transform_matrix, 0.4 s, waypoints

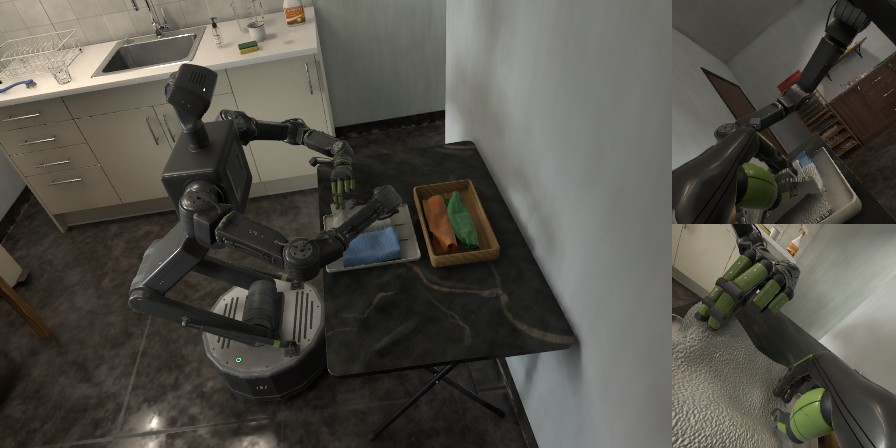R 529 -30 34, 0 21 -98, 0 98 21, 12, tips 15 33 124, 24 60 125, 6 61 125, -10 40 66, -22 39 59. L 395 -8 66, -1 -72 -69, 0 69 -72, 2, tips 15 -36 126, 24 -52 126, 8 -53 127, -10 -42 56, -22 -41 51. Base. Camera 525 -1177 1029, -10 74 -66, 99 0 -15
right matrix: -1.000 0.003 0.003 0.529 0.004 0.977 0.212 -0.030 -0.002 0.212 -0.977 0.034; gripper: 0.012; thumb: 0.015 0.033 0.124; index: 0.024 0.060 0.125; middle: 0.006 0.061 0.125; ring: -0.010 0.040 0.066; little: -0.022 0.039 0.059
left matrix: -1.000 0.000 -0.009 0.395 0.007 0.690 -0.724 -0.008 0.006 -0.724 -0.690 0.066; gripper: 0.002; thumb: 0.015 -0.036 0.126; index: 0.024 -0.052 0.126; middle: 0.008 -0.053 0.127; ring: -0.010 -0.042 0.056; little: -0.022 -0.041 0.051
base: 0.000 0.000 0.000

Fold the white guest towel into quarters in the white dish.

right matrix: -1.000 0.003 0.003 0.529 0.003 0.977 0.213 -0.030 -0.002 0.213 -0.977 0.033; gripper: 0.014; thumb: 0.015 0.031 0.125; little: -0.021 0.039 0.059
left matrix: -1.000 -0.008 -0.005 0.397 -0.001 0.657 -0.754 -0.021 0.009 -0.754 -0.657 0.081; gripper: 0.000; thumb: 0.016 -0.053 0.121; index: 0.022 -0.044 0.123; middle: 0.006 -0.045 0.123; ring: -0.010 -0.043 0.055; little: -0.021 -0.041 0.051
